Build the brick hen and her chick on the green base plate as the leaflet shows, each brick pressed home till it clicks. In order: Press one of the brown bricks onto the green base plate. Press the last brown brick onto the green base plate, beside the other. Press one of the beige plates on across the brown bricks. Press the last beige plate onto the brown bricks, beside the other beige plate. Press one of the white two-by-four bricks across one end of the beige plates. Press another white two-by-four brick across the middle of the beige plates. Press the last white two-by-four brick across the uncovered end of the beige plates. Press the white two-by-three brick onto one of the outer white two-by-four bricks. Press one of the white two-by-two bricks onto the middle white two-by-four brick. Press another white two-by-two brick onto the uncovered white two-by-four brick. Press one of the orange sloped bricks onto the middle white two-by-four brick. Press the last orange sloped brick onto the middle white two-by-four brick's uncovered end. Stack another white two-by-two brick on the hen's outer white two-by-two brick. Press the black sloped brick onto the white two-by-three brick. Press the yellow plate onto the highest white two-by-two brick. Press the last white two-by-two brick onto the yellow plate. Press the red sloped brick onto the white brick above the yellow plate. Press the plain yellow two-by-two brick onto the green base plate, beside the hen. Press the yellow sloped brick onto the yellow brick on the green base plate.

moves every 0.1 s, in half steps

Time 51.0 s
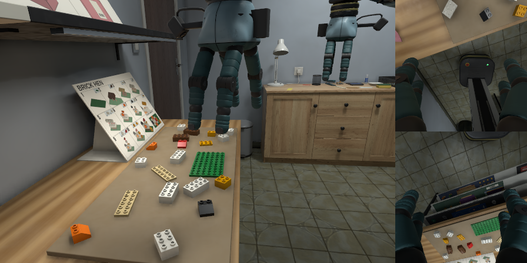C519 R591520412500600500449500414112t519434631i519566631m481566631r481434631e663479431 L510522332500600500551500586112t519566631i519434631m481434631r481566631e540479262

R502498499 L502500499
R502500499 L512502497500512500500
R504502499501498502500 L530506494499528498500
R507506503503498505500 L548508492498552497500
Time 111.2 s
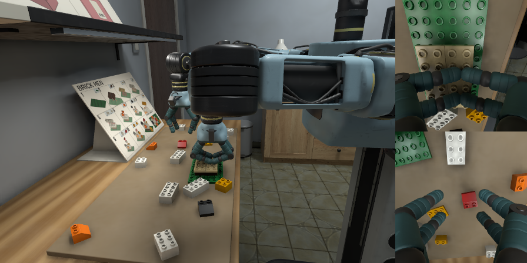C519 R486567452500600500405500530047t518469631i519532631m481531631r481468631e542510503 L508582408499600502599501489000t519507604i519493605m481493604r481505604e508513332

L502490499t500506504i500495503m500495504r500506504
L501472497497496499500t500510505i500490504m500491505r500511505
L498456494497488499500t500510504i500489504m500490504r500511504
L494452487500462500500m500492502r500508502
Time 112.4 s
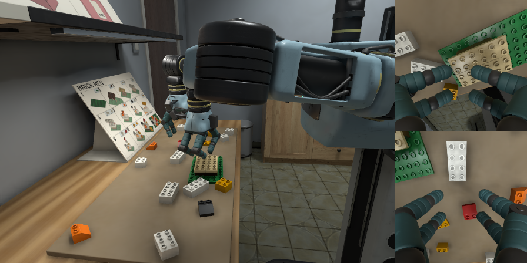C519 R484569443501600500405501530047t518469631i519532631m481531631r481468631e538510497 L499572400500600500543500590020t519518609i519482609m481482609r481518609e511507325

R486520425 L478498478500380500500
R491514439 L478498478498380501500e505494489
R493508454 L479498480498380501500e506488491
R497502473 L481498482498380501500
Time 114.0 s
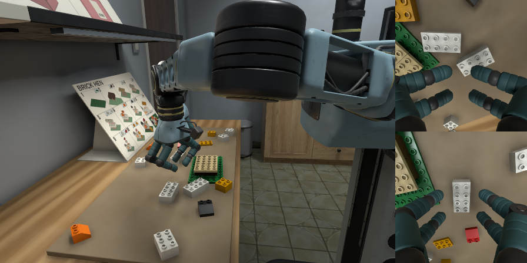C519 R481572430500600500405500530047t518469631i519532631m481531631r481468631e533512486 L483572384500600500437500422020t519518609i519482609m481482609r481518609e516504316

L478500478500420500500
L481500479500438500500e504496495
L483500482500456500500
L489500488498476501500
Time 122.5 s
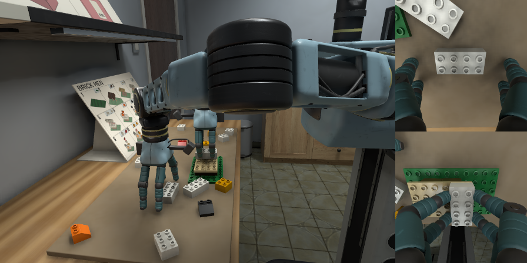C519 R504574416500600502508498600024t518481629i519521630m481521630r481481630e533507484 L474583380500600500479500402112t519566631i519434631m481434631r481566631e514508318

hold
hold
R506500501t501536477m500448455r500550457
R503508501
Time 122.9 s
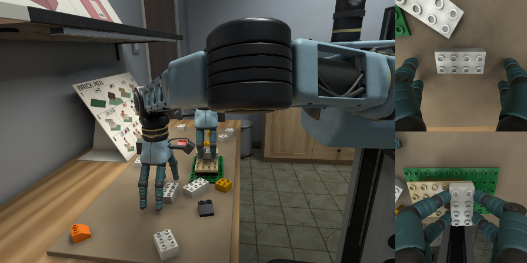C519 R505574416500600502508498600024t519481629i519521631m481521630r481481630e533507485 L474582380500600500479500402112t519566631i519434631m481434631r481566631e514508318

R501518502
R501526502
R501532502
R499532503
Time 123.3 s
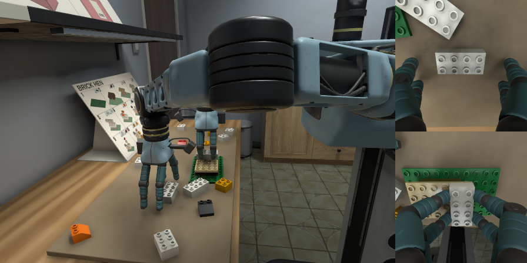C519 R505575416499600502508498600024t519481629i519521630m481521630r481481630e533507485 L475582380500600500479500402112t519566631i519434631m481434631r481566631e514508318

hold
hold
hold
R501514502t500520491i500467483m500467483r500531483 Lt500488500i500512500m500512500r500488500
R501502502t500499500i500499500m500499500r500499500
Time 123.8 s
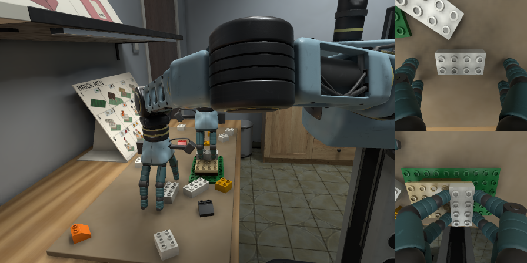C519 R505575416500600502508498600024t519481629i519521630m481521630r481481630e533508484 L474583380500600500479500402112t519564632i519436631m481436631r481564631e514508318

R501498502t500498500i500502500m500502500r500498500 Lt500490499i500512500m500512500r500488500
R501494502t500496500i500504500m500504500r500496500 Lt500490499i500511499m500511499r500489499
R503476501t500494501i500506500m500506500r500494501 Lt500489500i500511500m500511500r500489500
R506454508t500492501i500507500m500507500r500492501 Lt500488500i500511500m500511500r500488500
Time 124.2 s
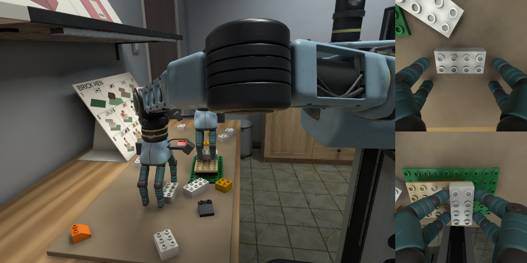C519 R505574416500600502508498600033t519476629i519526631m481525630r481476630e533507485 L474583380500600500479500402082t519549631i519451631m481451631r481549631e514508318

R510442537i500505500m500505500r500494501 Lt500488500i500512500m500512500r500488500
R513446570t500497501 Lt500489500i500512500m500512500r500488500
R520460609t500499501 Lt500488500i500512500m500512500r500488500
R524474633499500498500 L502496503t500496500i500503500m500512500r500488500
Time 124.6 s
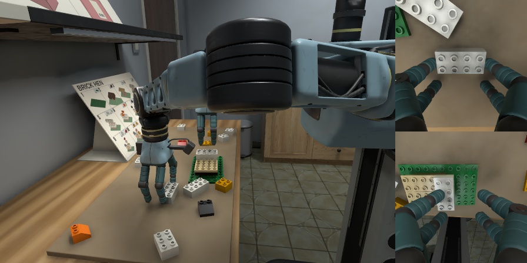C519 R506565426499600502508498600044t519470631i519530631m481530630r481471631e538503494 L474583380500600500479500402060t519537631i519461631m481464631r481536631e514508318

R528486647499500498500e580502617 L509482506t500499500i500501500m500504500r500496500
R528494650e590506610 L514466510500508500500t500482496i500530493m500525493r500475493
R527498645500500500500e598510600 L521462513500532500500t500464487i500555476m500546476r500454476
R527502638 L524468515500562500500t500453476i500565456m500555457r500446457
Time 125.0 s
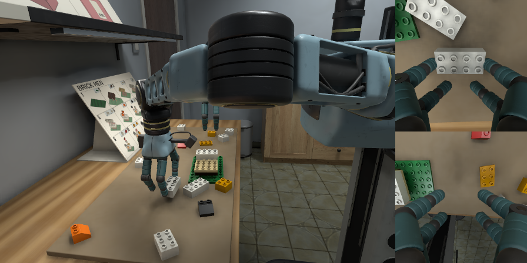C519 R510563451499600500508500600044t519470631i519530631m481530630r481471631e553504515 L476578382500600500473500404057t519535631i519462631m481487627r481512626e514506317

R522504623 L527478516500592500500t500455477m500538468r500462468
R519504605501500497500 L528482517500608500500t500451474i500567451m500532472r500468472
R515504581 L527484516502616499500t500452475i500567452m500532473r500469473e499496503
R511502560 L526486517502618499500e499494506
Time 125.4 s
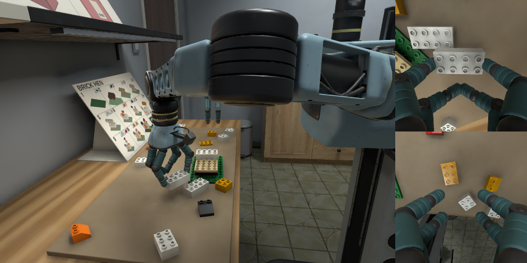C519 R514564471500600499508501600044t519470631i519530631m481530630r481471631e568507525 L480575385500600500423500436056t519533630i519461631m481495623r481504623e515506317

R509500535 L524486515502620499500
L523488513500620500500
R502500503 L522490512500620500500
L522490512500620500500t500453476i500567453
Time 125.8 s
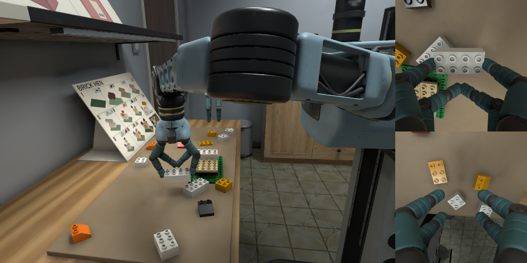C519 R514564475500600500508500600044t519470631i519530631m481530630r481471631e571508527 L484572387501600500400501504056t519533630i519461631m481495623r481505623e514506318

L522490514500620500500
L522492514500620500500i500566454m500531473r500469473e496500508
L522492514500620500500e495498511
L522492512500620500500e497496507
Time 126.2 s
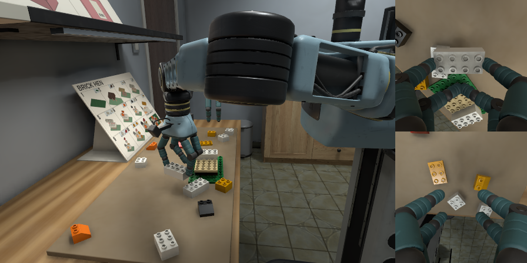C519 R514564475500600500508500600044t519470631i519530631m481530630r481471631e571508527 L488571390501600500429501570056t520533630i519461631m481495623r481505623e514506319

L522492512500620500500
L522494512500620500500
L523494513500620500500
L523494513500620500500t499454477i500566455
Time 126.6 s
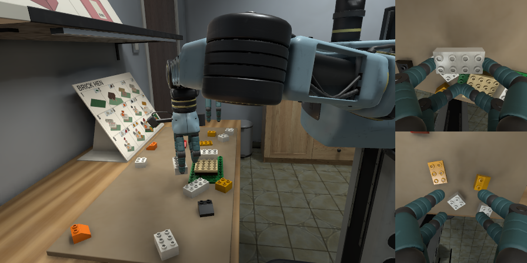C519 R514564475500600500508500600044t519470631i519530631m481530630r481471631e571508527 L491570392500600499494501600056t520533630i519461631m481495623r481505623e513506320

L523496513500620500500
L524498515500620500500e495502511
L524498515500620500500e497496509
L526498517500620500500
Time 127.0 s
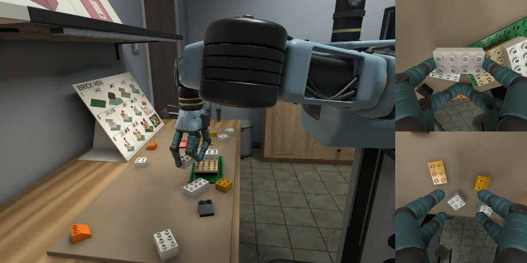C519 R514564475500600500508500600044t519470631i519530631m481530630r481471631e571508527 L495569395499600499562501578056t519533630i519461631m481495623r481505623e512507321

L527500516500616500500
L527504516500608500500
L526506514500594500500
L524508515500580500500
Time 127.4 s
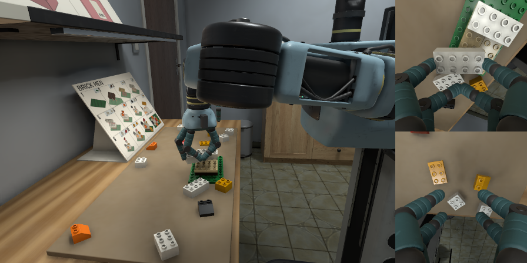C519 R514564475500600500508500600044t519470631i519530631m481530630r481471631e571508527 L500570398498600499597502523056t519533630i519461631m481495623r481505623e512508323

L522508512502562499500
L519508511502544499500
L513506506502524499500
L507504503501510502500
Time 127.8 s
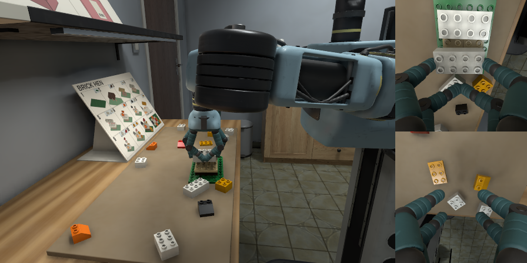C519 R514564475500600500508500600044t519470631i519530631m481530630r481471631e571508527 L503571400499600500600501492056t519533630i519461631m481495623r481505623e511509324

hold
L502500499
L502498499500500500500
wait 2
R501498497 L502500499
hold
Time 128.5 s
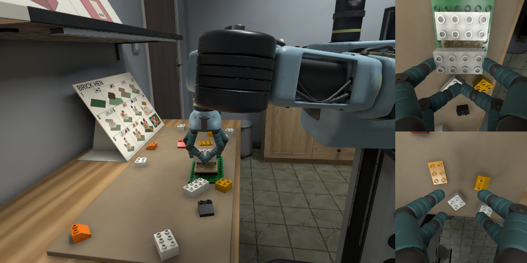C519 R514564475500600500508500600044t519470631i519530631m481530630r481471631e571508527 L503572400498600500600502491056t519533630i519461631m481495623r481505623e511509324

Lt499454478i501566456m500530474r500470474
Li501566456
Li501566455
Li501566455
Li501566455
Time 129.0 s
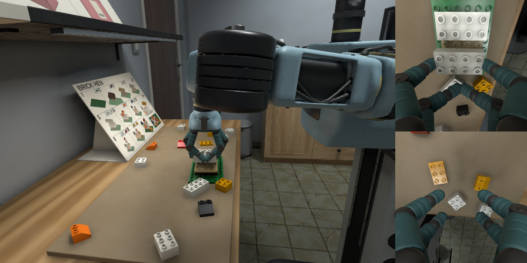C519 R514564475500600500508500600044t519470631i519530631m481530630r481471631e571508527 L503572400498600500600502491056t518533630i519461631m481495623r481505623e511509324

L504500502i501566455
L506500508
L506504513
L507506514
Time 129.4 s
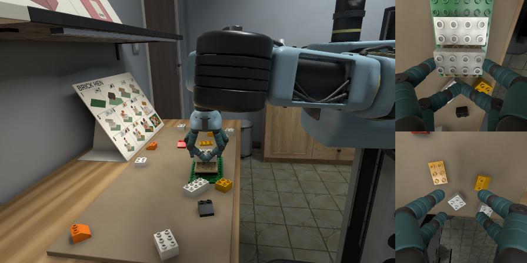C519 R514564475500600500508500600044t519470631i519530631m481530630r481471631e571508527 L503572402498600500600502491056t518533630i519461631m481495623r481505623e510509326

L507508510
L505508504
L503508501
L502508499
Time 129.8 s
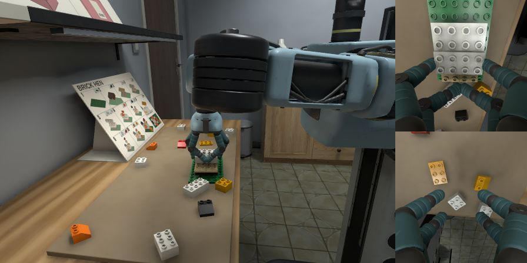C519 R514564475500600500508500600044t519470631i519530631m481530630r481471631e571508527 L504574403498600500600502491056t518533630i519461631m481495623r481505623e510510327

L502510499
L502516499
L502524499497500499500
L502530499e496504512
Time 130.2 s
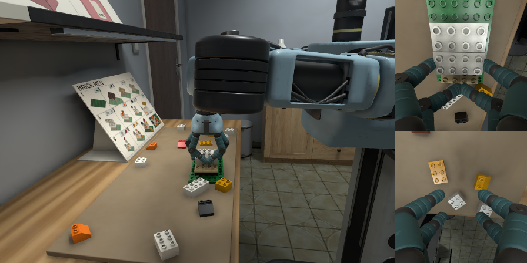C519 R514564475500600500508500600044t519470631i519530631m481530630r481471631e570508527 L504575403498600500600502491056t518533630i519461631m481495623r481505623e510510327

L502532499494500499500t501453477i500566456
hold
L499526498
Lt500456479i500567458m500530475r500470475
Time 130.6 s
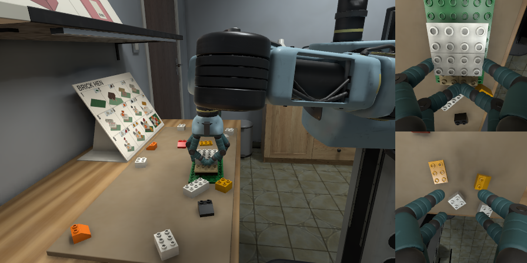C519 R515564475500600500508500600044t519470631i519530631m481530630r481471631e570508526 L504576403498600500600502490056t519532629i519460631m481495623r481505623e509510328

R499500498
hold
L499516498497498499500t500475493i500541488m500517489r500483489
L502506499499498498500t501500500i500500499m500500499r500500499
L502500499t500502500i500498500m500498500r500502500
L502498499499500498500t500504500i500496500m500496500r500504500
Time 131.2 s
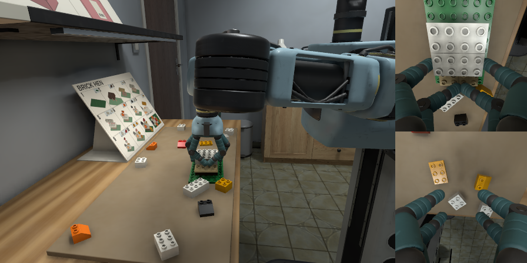C519 R514564475500600500508500600044t519470631i519530631m481530630r481471631e570508526 L504576403498600501600502491060t520534629i519458630m481493624r481506624e510510327

L502494499t500510501i500491501m500483504r500518504
R504498499 Lt499517501i500485500m500468506r500532506
L503486498t499514501i500491500m500468506r500532506
L502470499t499504501i500499500m500475504r500525504
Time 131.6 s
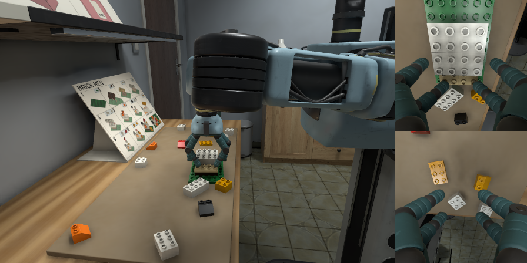C519 R514564475500600500508500600044t519470631i519530631m481530630r481471631e571508527 L504575403499600500600501491086t519549630i519447631m481469630r481531630e510510327

L498458489496490501500t500497500i500506500m500486501
L492458474486472500500i500507500r500507500
L487468458472450497500t500498500m500496500r500504500
L483486449460432493500
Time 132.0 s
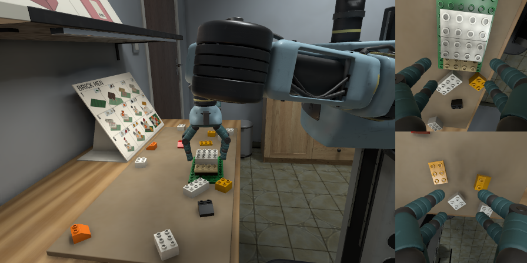C519 R514564475500600500508500600044t519470631i519530631m481530630r481471631e571508527 L503568399499600493600501505078t519546630i519452631m481456631r481544631e510506327

L480498448452422489500
L480508451453420483500
L482510455458428480500
L483510456466438482500e493510522
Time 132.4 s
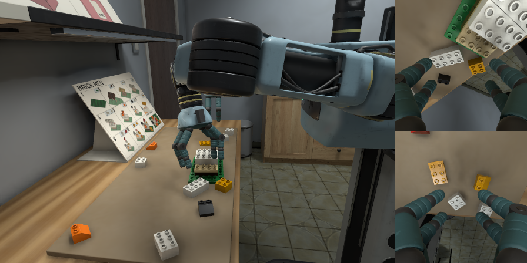C519 R514564475500600500508500600044t519470631i519530631m481530630r481471631e570508527 L500569390518594470587499550077t519546631i519453631m481455631r481546631e509506333

L487508458474452483500e495510511
L489506462482464488500e498506501
L493504471489478491500
L496502483495488496500
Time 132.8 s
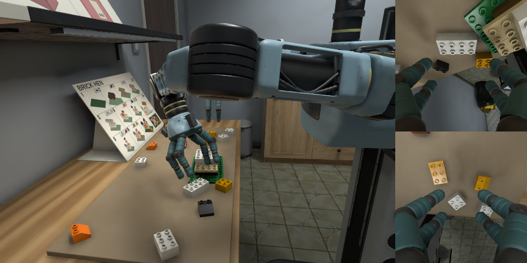C519 R514564475500600500508500600044t519470631i519530631m481530630r481471631e571508527 L498570384535587465572500570077t519546631i519453631m481455631r481546631e508507334

hold
L501500497
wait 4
L503500498
L505500497
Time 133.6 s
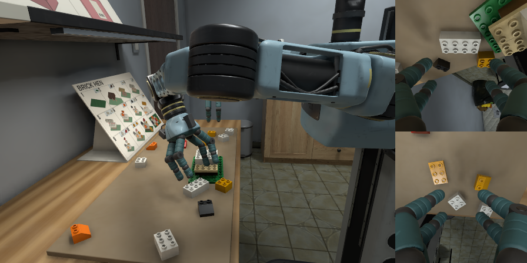C519 R514564475500600500508500600044t519470631i519530631m481530630r481471631e571508527 L497570383536587465570500571077t519546631i519453631m481455631r481546631e508507333

hold
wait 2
Lt500498500i500502500m500501500r500499500
Lt500494500i500509500m500507500r500492500
Lt500498500i500502500m500501500r500499500
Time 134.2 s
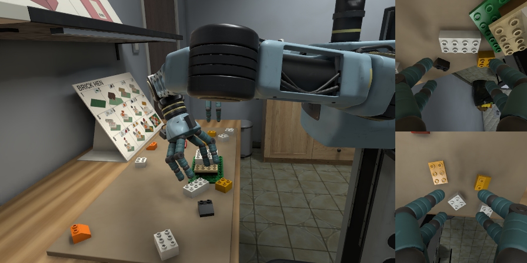C519 R514564475500600500508500600044t519470631i519530631m481530630r481471631e571508527 L498570383536587465570500571073t519544631i519455631m481456631r481544631e508507333

L502500496
Li500498500m500498500
hold
L503500498
hold
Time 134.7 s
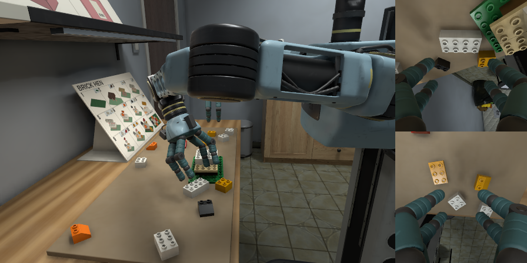C519 R514564475500600500508500600044t519470631i519530631m481530630r481471631e571508527 L498570382536587465570500571071t519544631i519456631m481456631r481544631e508508333

L503500498
L503500498
L504504495
L507522493
L511542488500502500500
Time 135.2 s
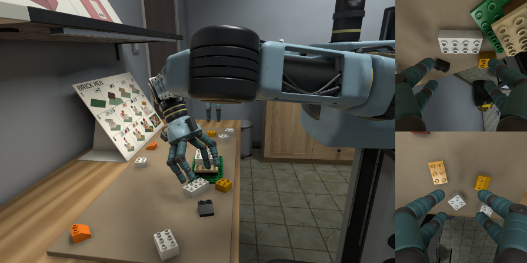C519 R514564475500600500508500600044t519470631i519530631m481530630r481471631e571508527 L499572382536587465571500571071t519544631i519456631m481456631r481544631e508508332

L509552489
L504550492
L502532496
L502516499
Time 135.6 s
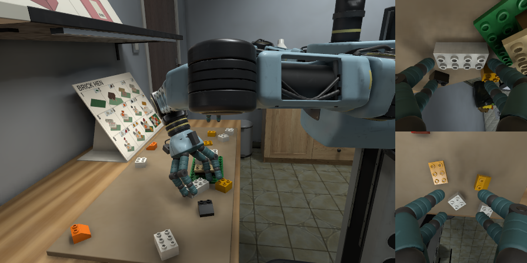C519 R514564475500600500508500600044t519470631i519530631m481530630r481471631e571508527 L499580380536586464571500570071t519544631i519456631m481456631r481544631e508512332

hold
hold
hold
Lt500487500i500513500m500511500r500488500
hold
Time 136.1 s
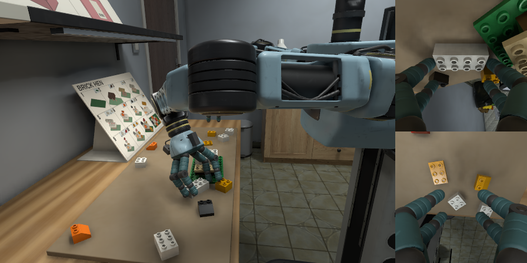C519 R514564475500600500508500600044t519470631i519530631m481530630r481471631e571508527 L499581381535587465571500570062t519538631i519461631m481460631r481540631e508512332

Lt500488500i500512500m500511500r500488500
Lt500501500i500499500m500512500r500488500
Lt500491499i500515498m500513498r500488498
Lt500472492i500544486m500537485r500463485
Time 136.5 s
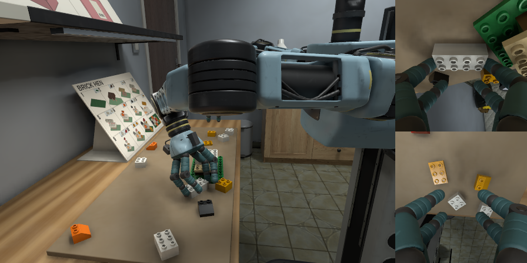C519 R514564475500600500508500600044t519470631i519530631m481530630r481471631e571508527 L499580381535587465571500570059t519536631i519461631m481474631r481525631e508512332

Lt500456481i500562465m500552465r500449465
Lt500453477i500565457m500547462r500453462
L502490499t500450474i500567452m500532472r500468472
L502474499t500451475i500567451
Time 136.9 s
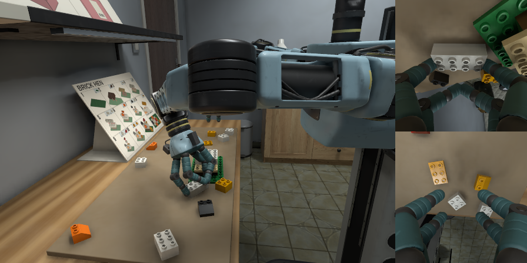C519 R514564475500600500508500600044t519470631i519530631m481530630r481471631e571508527 L499580381535587465571500570056t518534630i519462631m481495623r481504622e508512332

L492466488i500567452
L474470472498500501500
L460486457
L455504453497500502500
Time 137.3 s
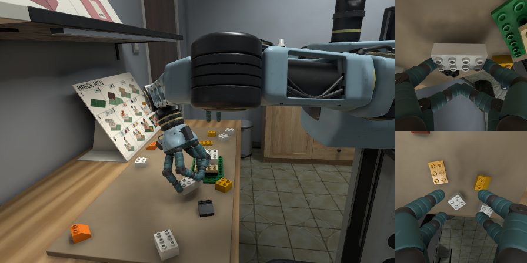C519 R514564475500600500508500600044t519470631i519530631m481530630r481471631e571508527 L494575376535587464571500570056t518534630i519462631m481495623r481504623e509510329

L457514457
L465512466t500452476i500566454m500531473r500469473
L477508477
L489502488
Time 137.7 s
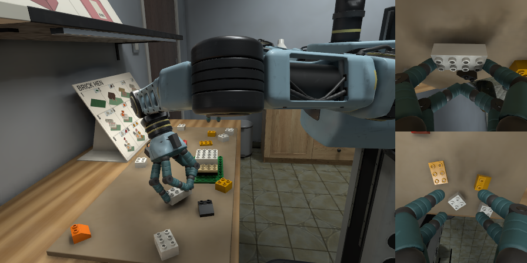C519 R514564475500600500508500600044t519470631i519530631m481530630r481471631e571508527 L489578370535586463571501570056t518534630i519462631m481495623r481504623e509511327

hold
hold
hold
L494510506501502502500
L487518513t501453477i500566455m500531474r500470474
